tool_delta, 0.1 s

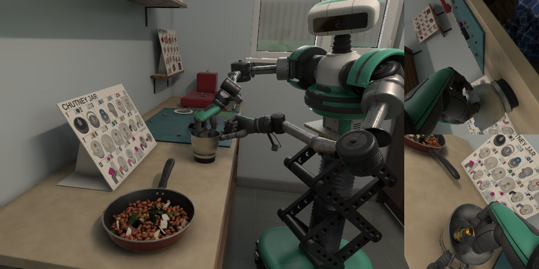R 19 358 1016, -1 100 0, -93 -1 -36, 4, tips 19 33 124, 16 58 125, 6 45 63, -10 43 56, -22 42 51. L 87 350 1030, -92 31 -24, 25 -1 -97, 12, tips 15 -28 124, 15 -65 125, 6 -45 62, -10 -43 56, -22 -42 51. Base. Camera 1244, 1 32 95, 100 -3 0

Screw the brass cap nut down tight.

R501500500500500501496t509536481i507468483m500500500r499500500l501500500 L500500500500500500488t505465485i507535483m500500500r500501500l501501500 B500500500
